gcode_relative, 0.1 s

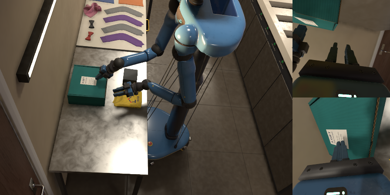R 568 -2 146, 66 1 -75, -75 -1 -66, 1. L 429 159 189, 93 16 -34, -17 99 0, 26. Base. Camera 399 1313 1653, -10 -61 -79, -99 -1 13

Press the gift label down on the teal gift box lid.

T1 G91 G1 X1.1 Y-0.3 Z-0.8 A-0.1 B2.9 C-0.1 S5.5
